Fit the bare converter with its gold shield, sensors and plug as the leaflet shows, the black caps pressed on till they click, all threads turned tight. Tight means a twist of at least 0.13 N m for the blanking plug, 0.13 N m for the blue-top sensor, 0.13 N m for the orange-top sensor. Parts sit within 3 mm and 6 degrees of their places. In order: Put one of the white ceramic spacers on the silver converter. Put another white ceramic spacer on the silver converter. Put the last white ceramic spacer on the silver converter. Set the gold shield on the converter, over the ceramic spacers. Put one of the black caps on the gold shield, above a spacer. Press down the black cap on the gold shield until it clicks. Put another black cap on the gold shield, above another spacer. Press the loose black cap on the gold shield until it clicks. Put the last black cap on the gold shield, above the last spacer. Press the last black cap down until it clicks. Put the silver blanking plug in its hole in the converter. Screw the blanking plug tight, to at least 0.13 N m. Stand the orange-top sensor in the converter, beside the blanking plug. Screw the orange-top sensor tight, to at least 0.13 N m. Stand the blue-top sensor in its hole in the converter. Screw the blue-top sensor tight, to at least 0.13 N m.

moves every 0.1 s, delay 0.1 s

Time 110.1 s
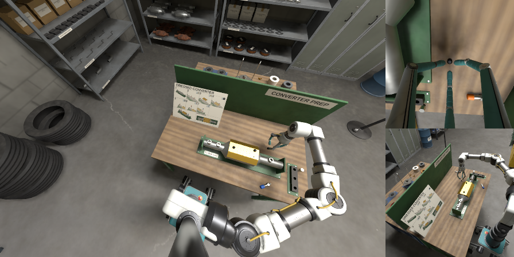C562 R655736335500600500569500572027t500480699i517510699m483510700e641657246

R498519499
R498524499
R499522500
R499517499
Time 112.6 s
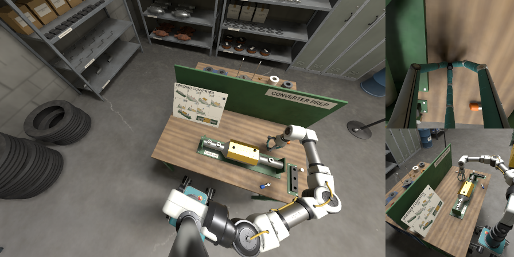C562 R655746335500600500569500572012t500488699i511507699m489506699e640661247

R496471499
R493454497
R488444494
R481440490
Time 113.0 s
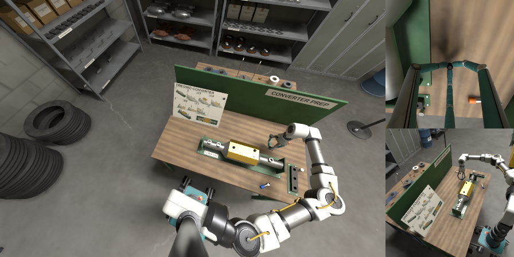C562 R654737334500600500569500572012t500488699i511507699m489506699e641658246

R472442485
R461451479
R452460474e505485476
R446467472
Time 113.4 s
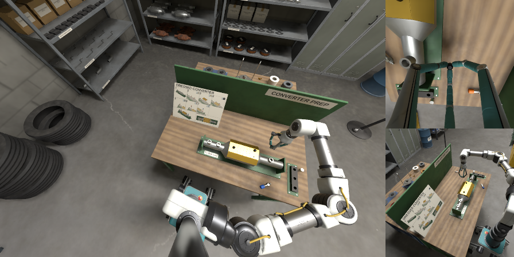C562 R644719329500600500569499572012t500488699i511507699m489506699e642652241

R444471470
R443473470
R443474469
R445476470
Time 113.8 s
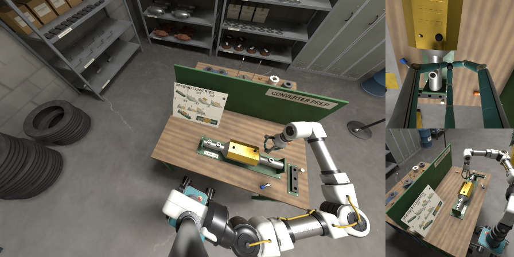C562 R626709320501600500569499572012t500488699i511507699m489506699e643647233

R449477473
R458482478
R467487483
R478495488
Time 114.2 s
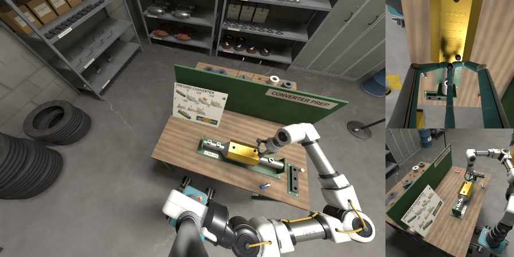C562 R611703312501600500569499572012t500488699i511507699m489506699e644645231

R485500492
R492504496
R495504498
R498503499
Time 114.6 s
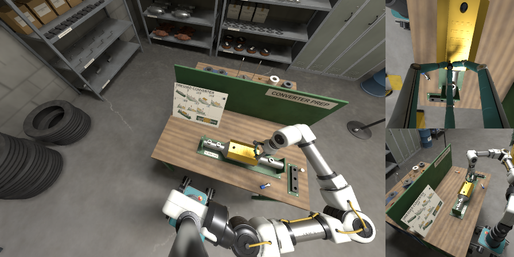C562 R606703309500600500569500572012t500488699i511507699m489506699e644645231

R498502499
R499501499i489491495m512491495
hold
hold
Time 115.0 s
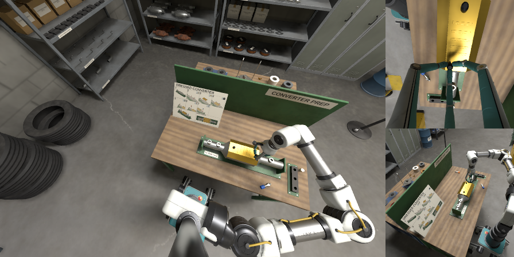C562 R606704309500600500569500572012t500488699i511506699m489506699e644645230

hold
R498506499501500499500e501500494
R498511499502500498500
R498514499
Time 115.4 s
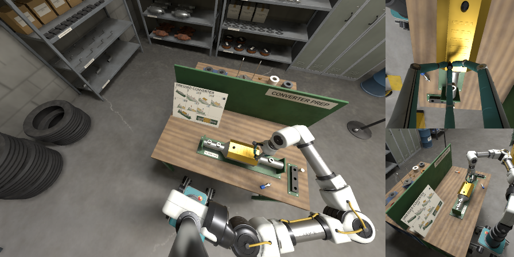C562 R606705309501600500569500572012t500488699i511506699m489506699e644645230

R498513499
R498511499
R498508499t500507498i491494497m509493497
R498505500t500502499i497498499m503498499
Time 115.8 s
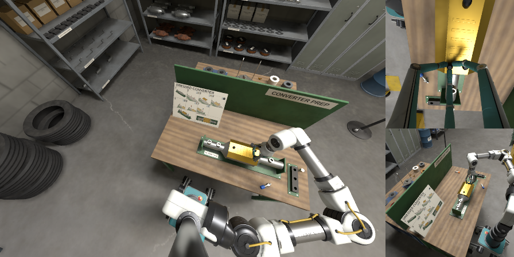C562 R606709309502600501569498572012t500488699i511506699m489506699e644646229

Rt500499500i501500500m500501500
Rt500499500i501501500m499501500
Rt500498500i502501500m498501500
Rt500498500i502501500m498501500
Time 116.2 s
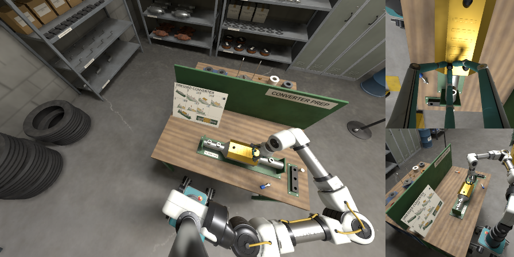C562 R606710309502600502569498572015t500486699i513507699m488507699e644647229

Rt500496500i504502500m496502500
Rt500495500
Ri503502500m496502500
Rt500499500i503501500
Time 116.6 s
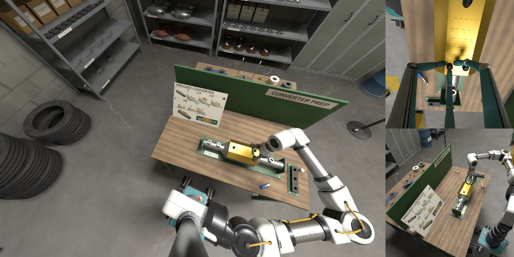C562 R606711309502600502569498572023t500482699i515508698m485508699e644647229

Rt500501500
hold
Ri501501501
Rm499500501
hold
R499499499
hold
R499497499
R499492500i500500501
R499488500i499500500m501500500
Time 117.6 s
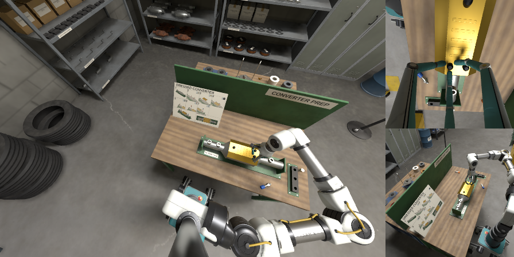C562 R606710309502600501569498572025t500482698i518510699m483509699e644647229

R499485500499500501500t500499501m500501500
R499487500
R499491500499500501500
R498495500499500501500t500499500
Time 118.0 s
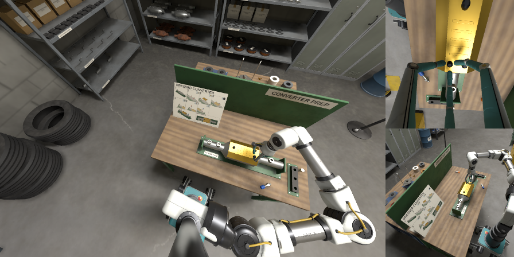C562 R606706309501600501569499572026t500481699i517509699m483510699e644646229

R498498499i501501500
Rt500505500i497498500m504498500
Rt500505500
Rt500505500m504498500
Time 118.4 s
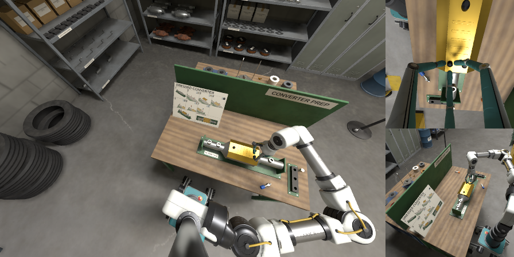C562 R606706309500600500569500572021t500484699i515509699m485509699e644646230

Rt500505500i497498500m504497500
Rt500505500i497498500m504497500
Rt500505500i497498500m504498500
Rt500505500i497498500m504498500
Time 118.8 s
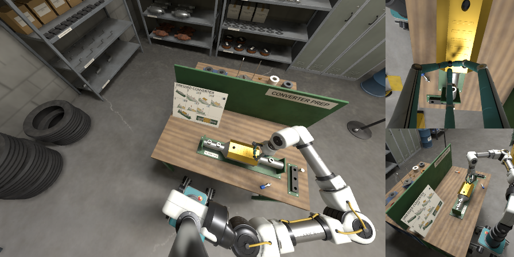C562 R606706309500600500569500572010t500490699i511506699m490505699e644646230

Rt500505500i497499500m504498500
Rt500505500i497499500m504498500
Ri497498500m504497500
Ri497498501m504497500
R499501500i496498500
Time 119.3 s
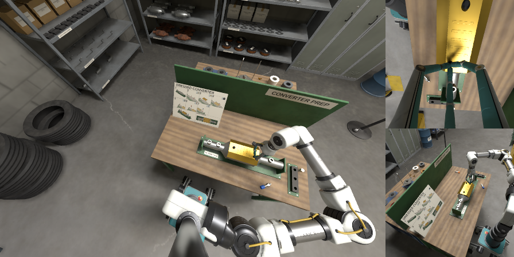C562 R606706309500600500569500572000t500495700i507504699m494504700e644646230

R499504500i495497500
R499506500t500505498i495497498m506496497
R498507499t500507497i494497497m508495496
R498511499t500510497i490494496m512493495
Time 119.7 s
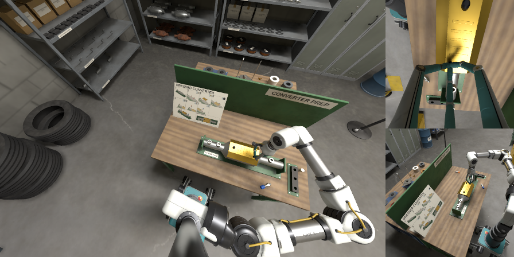C562 R606707309500600500569500572000t500495700i506504700m495504700e644646230

R499514500t500509497
R499517500
R499518500
hold
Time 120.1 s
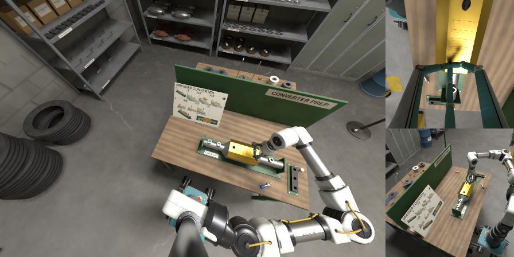C562 R607707310500600501569499572000t500496699i506504699m494504700e645646231

hold
hold
R499512501t500506498i493495497m509493496
R499507500t500496500i501499499m500499499
